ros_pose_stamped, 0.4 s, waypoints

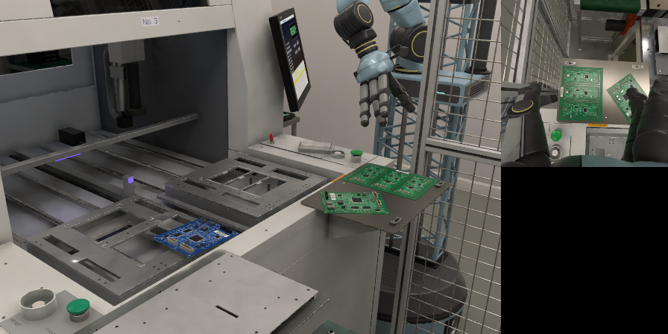R 591 184 1108, 0 54 -84, 100 0 1, 152, tips 0 -93 176, 30 121 160, 0 90 178, -30 122 160. Camera 1904 736 1472, -72 -59 -36, -63 78 0
pose: {position: {x: 0.5912, y: 0.1837, z: 1.1083}, orientation: {x: -0.678, y: -0.679, z: -0.201, w: 0.198}}
gripper: {position: 0.1523}
thumb: {thumb_x: 0.0000, thumb_y: -0.0927, thumb_z: 0.1759}
index: {index_x: 0.0303, index_y: 0.1214, index_z: 0.1599}
middle: {middle_x: 0.0000, middle_y: 0.0903, middle_z: 0.1781}
ring: {ring_x: -0.0303, ring_y: 0.1218, ring_z: 0.1596}

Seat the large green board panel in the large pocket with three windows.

pose: {position: {x: 0.5910, y: 0.1834, z: 1.0084}, orientation: {x: -0.678, y: -0.679, z: -0.201, w: 0.198}}
thumb: {thumb_x: 0.0000, thumb_y: -0.0923, thumb_z: 0.1761}
index: {index_x: 0.0303, index_y: 0.1258, index_z: 0.1556}
middle: {middle_x: 0.0000, middle_y: 0.0901, middle_z: 0.1782}
ring: {ring_x: -0.0303, ring_y: 0.1259, ring_z: 0.1555}
